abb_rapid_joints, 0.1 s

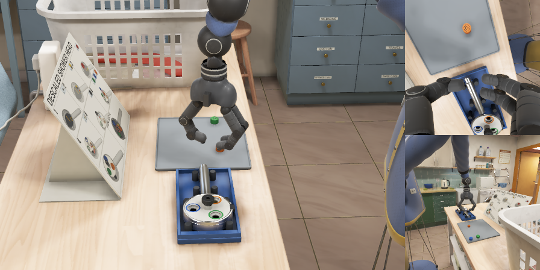R joints 125 24 -119 127 -60 16 18, 584 -49 97, 1 1 -100, -99 14 -1, 31, tips 0 -28 158, 15 26 160, -15 26 160. Torso joints 612. Base. Camera 291 1280 881, 20 -85 -49, -97 -23 0
MoveAbsJ [125.1,23.9,-119.4,127.2,-60.0,16.5,17.7], vmax, fine, tool0;
g_MoveTo 31.0;
Set_thumb [0.0,-27.5,158.4];
Set_index [15.2,26.1,159.7];
Set_middle [-15.2,25.8,159.9];
Set_torso [611.7];
Set_base [0.0,0.0,0.0];

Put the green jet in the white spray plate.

MoveAbsJ [125.9,28.9,-121.7,127.8,-61.6,16.4,22.0], vmax, fine, tool0;
g_MoveTo 31.2;
Set_thumb [0.0,-27.7,158.4];
Set_index [15.2,26.0,159.8];
Set_middle [-15.2,26.4,159.8];
Set_base [0.0,-0.1,0.0];
